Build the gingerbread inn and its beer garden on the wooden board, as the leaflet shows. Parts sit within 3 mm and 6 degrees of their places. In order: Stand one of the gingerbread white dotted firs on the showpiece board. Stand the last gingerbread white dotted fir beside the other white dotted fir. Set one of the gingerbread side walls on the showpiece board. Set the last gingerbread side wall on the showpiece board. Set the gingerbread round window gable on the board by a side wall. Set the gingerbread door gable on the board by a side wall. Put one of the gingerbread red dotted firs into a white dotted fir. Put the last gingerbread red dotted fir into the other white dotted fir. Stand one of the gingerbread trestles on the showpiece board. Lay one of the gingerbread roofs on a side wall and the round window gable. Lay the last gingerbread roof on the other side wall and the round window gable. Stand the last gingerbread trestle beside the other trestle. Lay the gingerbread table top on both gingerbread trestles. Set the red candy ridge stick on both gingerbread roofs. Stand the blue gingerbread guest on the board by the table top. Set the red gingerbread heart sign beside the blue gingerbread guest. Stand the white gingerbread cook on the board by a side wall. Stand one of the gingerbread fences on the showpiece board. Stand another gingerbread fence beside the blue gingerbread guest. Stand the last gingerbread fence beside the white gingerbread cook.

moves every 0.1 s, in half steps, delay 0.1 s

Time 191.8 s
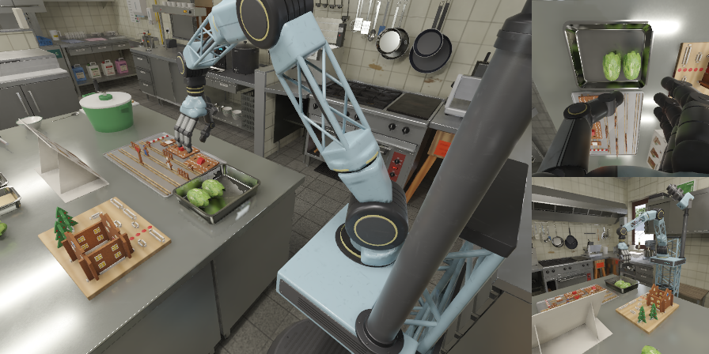C534 R442619490500600501433501426053t500494673i530576678m500570678r470576678e506506404

B502500483
B503500474
R502500502 B504500467
B505500460
B506500453
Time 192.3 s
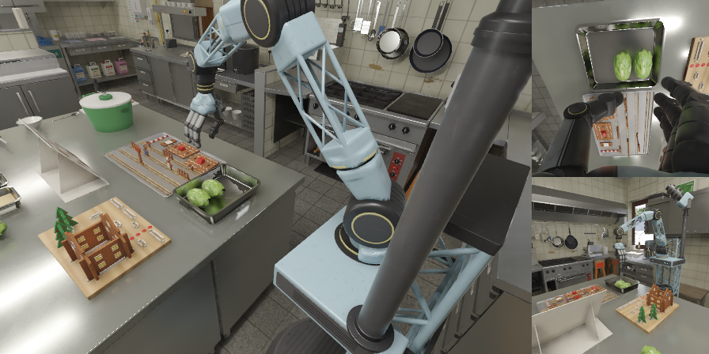C534 R451620502500600501428501431053t500494673i530576678m500570678r470576678e509506411

R502500502 B506500446
B507500441
R502500502500502502500 B508500436
B508500431
B508500427
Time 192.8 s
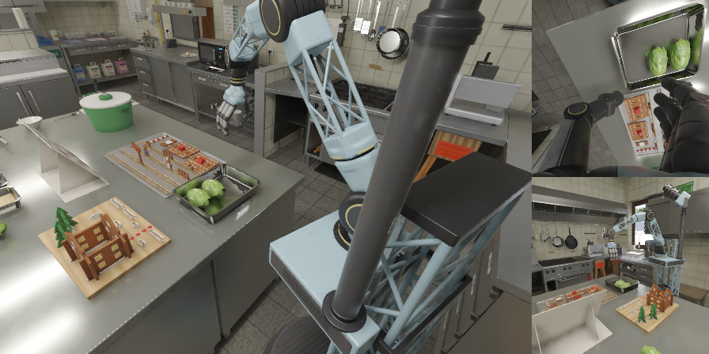C534 R481620529500600501415500448053t500494673i530576678m500570678r470576678e518506428

R502498500 B508500425
B508500424
B509499422
R502500500 B509499421
B509499423
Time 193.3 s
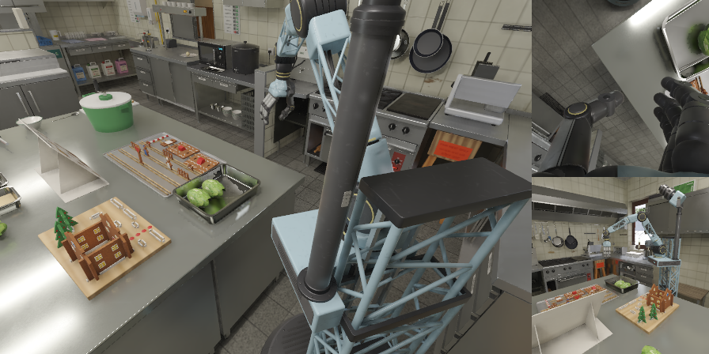C534 R529620555500600501403500475053t500494673i530576678m500570678r470576678e536506447

B508499425
B508499426
B508499429
B508500434
B507500438
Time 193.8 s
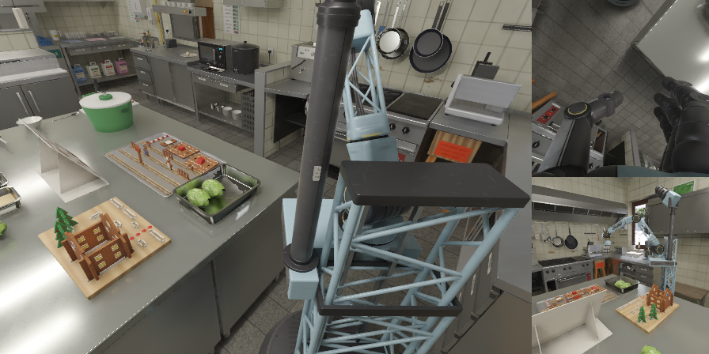C534 R583620566500600501400500503053t500494673i530576678m500570678r470576678e559506461

R498498498 B506500443
B506500449
R498500500 B505500455
B504500462
B503500470
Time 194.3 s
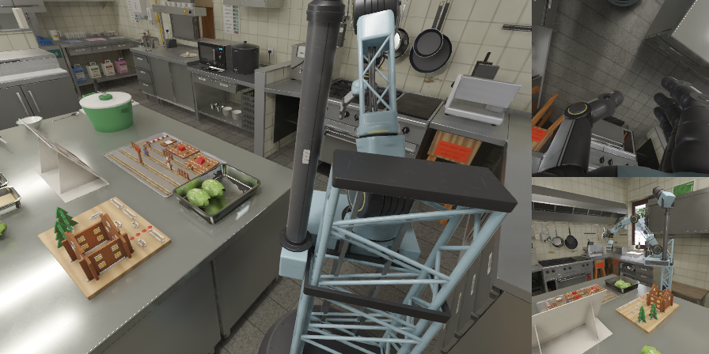C534 R622620564500600501403500524053t500494673i530576678m500570678r470576678e577506466

R498498500 B503500478
B502500485
R496500500
B501500502
B502500509
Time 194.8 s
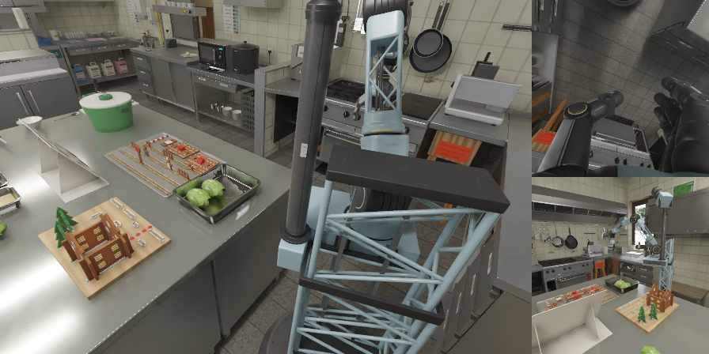C534 R636620562500600501405500531053t500494673i530576678m500570678r470576678e584506467

B504500517
B506500525
R498500502498498500500 B507500531
R496500502 B509500538
B511500545
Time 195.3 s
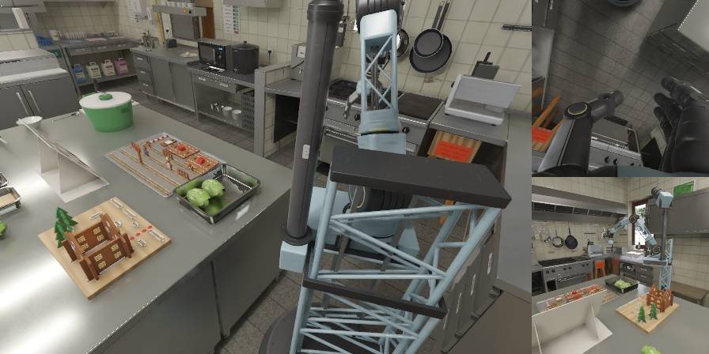C534 R623620568500600500403500523053t500494673i530576678m500570678r470576678e578506470

B512501551
B513501556
B515501560
R500500500 B516501565
R498500500 B517501569
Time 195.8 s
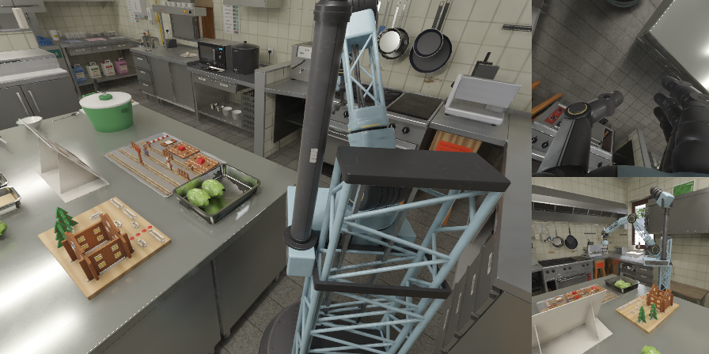C534 R586620579500600500400500503053t500494673i530576678m500570678r470576678e562506475

B518501572
B519501575
R500500500 B519501577
B519501578
B519501579
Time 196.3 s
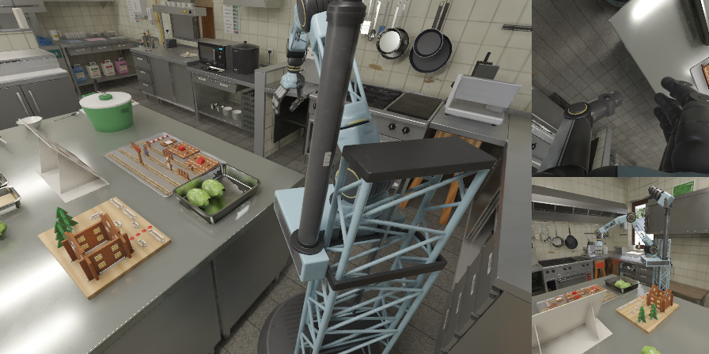C534 R532620584500600500403500476053t500494673i530576678m500570678r470576678e538506476

B519502579
B518502577
B518502574
B518501572
B517501569
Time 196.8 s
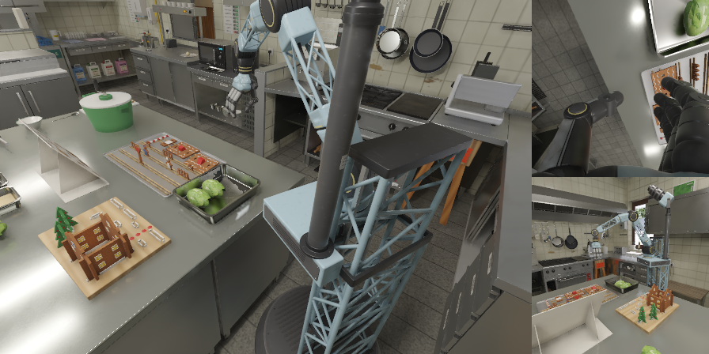C534 R476620571500600500414500448053t500494673i530576678m500570678r470576678e513506470

B516501566
B515501562
B514501556
R502500502 B512501551
B511501545
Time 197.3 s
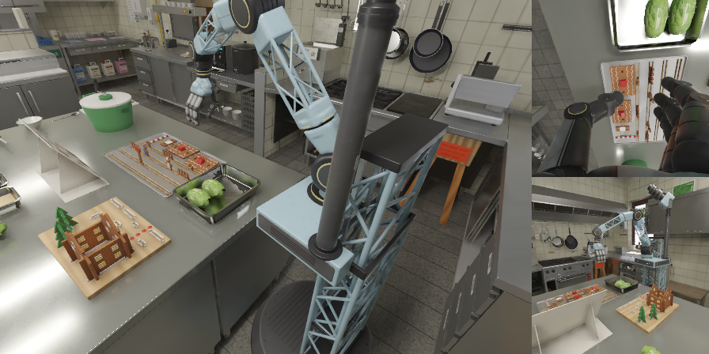C534 R435620549500600500429500429053t500494673i530576678m500570678r470576678e495506460

B509501539
R502500502 B508501531
B506501524
B504501517
R502500502 B502501510
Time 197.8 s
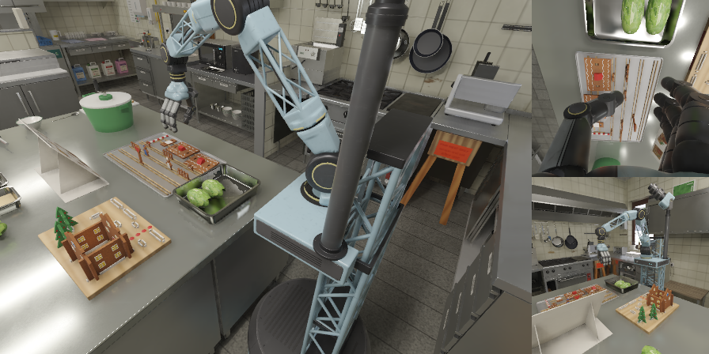C534 R414620533500600500440500420053t500494673i530576678m500570678r470576678e486506453

B504501504
B512501501
B522500499
R496502502 B524500496
B514500496
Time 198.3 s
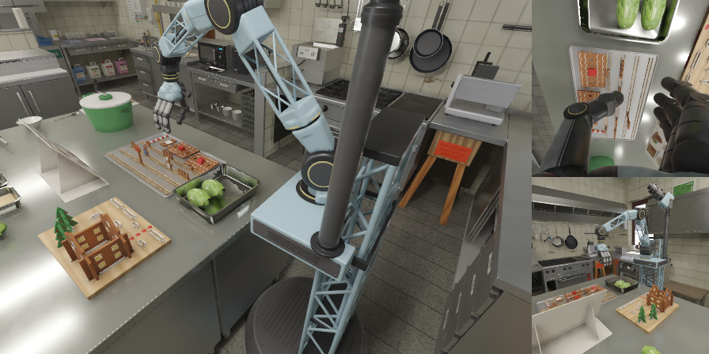C534 R407620532500600500442500419053t500494673i530576678m500570678r470576678e481506454

hold
hold
hold
hold
hold
